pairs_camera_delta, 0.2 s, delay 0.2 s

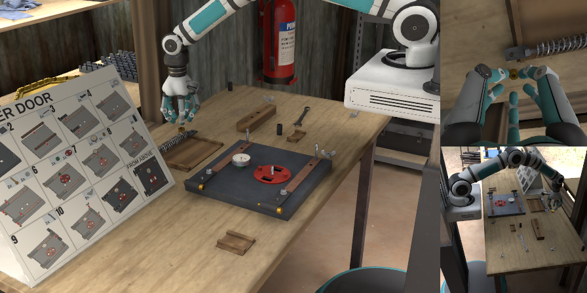R -130 -95 1672, 3 90 44, -99 -3 13, 39, tips 0 -27 146, 26 -8 147, 16 22 146, -16 22 146, -26 -9 146. Base. Camera 704, -3 -90 -44

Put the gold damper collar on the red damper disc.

position x=+0 y=+15 z=+8 rotation rx=+0.5 ry=+0.0 rz=-0.1 grip=-7 thumb thumb_x=+0 thumb_y=+4 thumb_z=+0 index index_x=-4 index_y=+1 index_z=+0 middle middle_x=-3 middle_y=-3 middle_z=+0 ring ring_x=+2 ring_y=-3 ring_z=+0 little little_x=+4 little_y=+1 little_z=+0
